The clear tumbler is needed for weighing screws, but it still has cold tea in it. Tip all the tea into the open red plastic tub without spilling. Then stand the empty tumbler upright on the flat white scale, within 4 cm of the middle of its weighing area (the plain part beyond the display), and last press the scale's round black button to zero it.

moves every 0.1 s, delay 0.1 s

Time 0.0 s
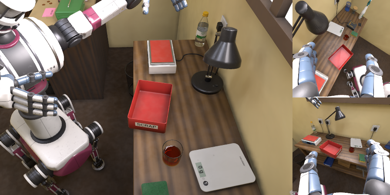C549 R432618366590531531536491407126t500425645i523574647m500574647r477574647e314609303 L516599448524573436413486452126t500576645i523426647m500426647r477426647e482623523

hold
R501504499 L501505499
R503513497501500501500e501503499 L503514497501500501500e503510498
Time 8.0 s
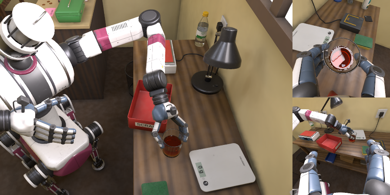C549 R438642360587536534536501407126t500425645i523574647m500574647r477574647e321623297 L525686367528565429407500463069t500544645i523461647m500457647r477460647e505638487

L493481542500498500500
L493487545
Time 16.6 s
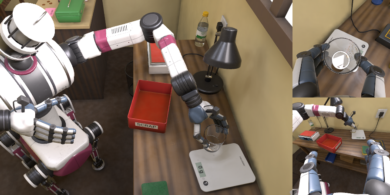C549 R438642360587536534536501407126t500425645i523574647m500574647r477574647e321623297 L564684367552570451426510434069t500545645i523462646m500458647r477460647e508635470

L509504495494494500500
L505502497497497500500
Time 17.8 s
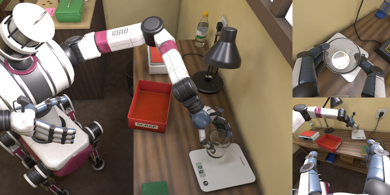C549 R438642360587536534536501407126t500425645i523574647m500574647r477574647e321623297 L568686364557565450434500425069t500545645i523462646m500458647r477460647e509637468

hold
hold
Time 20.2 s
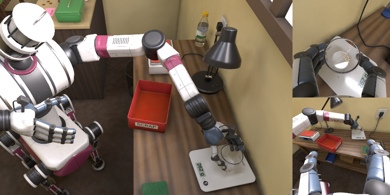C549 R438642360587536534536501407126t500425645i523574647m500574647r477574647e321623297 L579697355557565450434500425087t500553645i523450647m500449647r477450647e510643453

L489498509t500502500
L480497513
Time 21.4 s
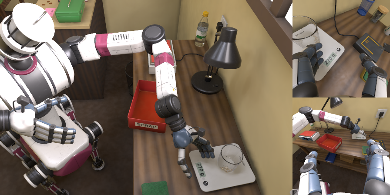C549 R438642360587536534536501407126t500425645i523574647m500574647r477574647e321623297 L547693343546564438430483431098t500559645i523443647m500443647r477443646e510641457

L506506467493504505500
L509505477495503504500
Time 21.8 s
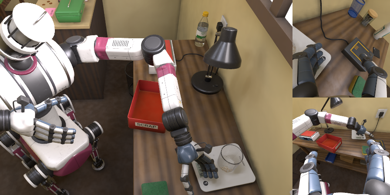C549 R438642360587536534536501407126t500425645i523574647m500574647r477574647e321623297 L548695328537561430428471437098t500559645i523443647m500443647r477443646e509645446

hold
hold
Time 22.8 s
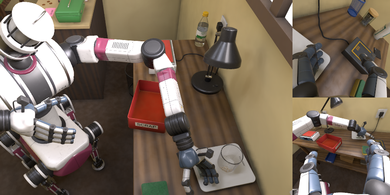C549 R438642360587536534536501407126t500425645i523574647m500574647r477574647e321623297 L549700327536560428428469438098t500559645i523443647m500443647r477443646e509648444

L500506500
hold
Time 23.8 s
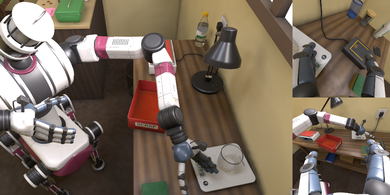C549 R438642360587536534536501407126t500425645i523574647m500574647r477574647e321623297 L544692332542559431426479437126t500574645i523426647m500426647r477421646e509643449

L485476517506499489500
L488483512505500492500e499492508
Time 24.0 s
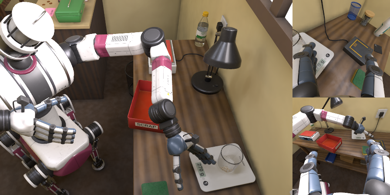C549 R438642360587536534536501407126t500425645i523574647m500574647r477574647e321623297 L541686336548558434424490435126t500576645i523426647m500426647r477426647e509639453

L492489508504500495500e500498506
L496495505e501502503
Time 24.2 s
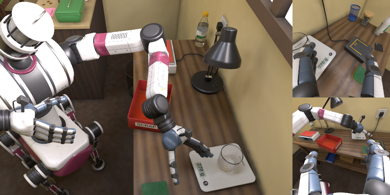C549 R438642360587536534536501407126t500425645i523574647m500574647r477574647e321623297 L538682339552557437424497435126t500576645i523426647m500426647r477426647e509637455

Le501502501
hold
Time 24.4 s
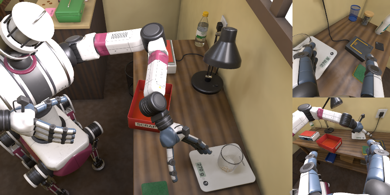C549 R438642360587536534536501407126t500425645i523574647m500574647r477574647e321623297 L537680340553557438424500435126t500576645i523426647m500426647r477426647e509637455

hold
hold
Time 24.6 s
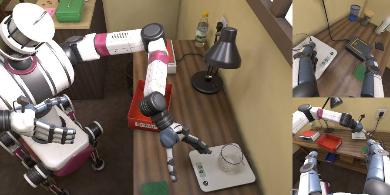C549 R438642360587536534536501407126t500425645i523574647m500574647r477574647e321623297 L537681340553557438424500435126t500576645i523426647m500426647r477426647e509637455

hold
hold
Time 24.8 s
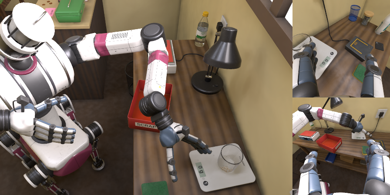C549 R438642360587536534536501407126t500425645i523574647m500574647r477574647e321623297 L537680340553557438424500435126t500576645i523426647m500426647r477426647e509637455

hold
hold
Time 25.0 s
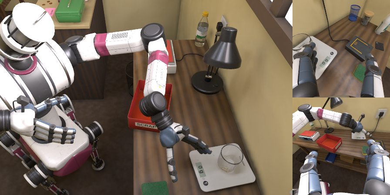C549 R438642360587536534536501407126t500425645i523574647m500574647r477574647e321623297 L537681340553557438424500435126t500576645i523426647m500426647r477426647e509637455

hold
hold
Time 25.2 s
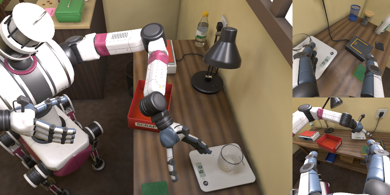C549 R438642360587536534536501407126t500425645i523574647m500574647r477574647e321623297 L537680340553557438424500435126t500576645i523426647m500426647r477426647e509637455

hold
hold
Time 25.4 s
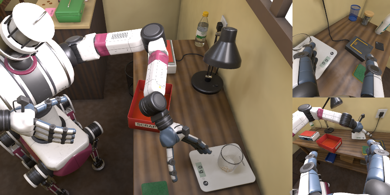C549 R438642360587536534536501407126t500425645i523574647m500574647r477574647e321623297 L537681340553557438424500435126t500576645i523426647m500426647r477426647e509637455

hold
hold
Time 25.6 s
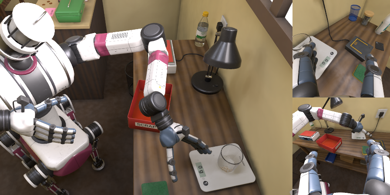C549 R438642360587536534536501407126t500425645i523574647m500574647r477574647e321623297 L537681340553557438424500435126t500576645i523426647m500426647r477426647e509637455

hold
hold
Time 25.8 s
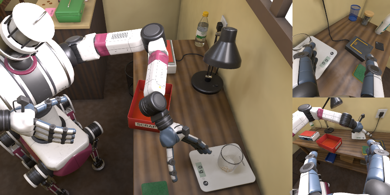C549 R438642360587536534536501407126t500425645i523574647m500574647r477574647e321623297 L537681340553557438424500435126t500576645i523426647m500426647r477426647e509637455

done
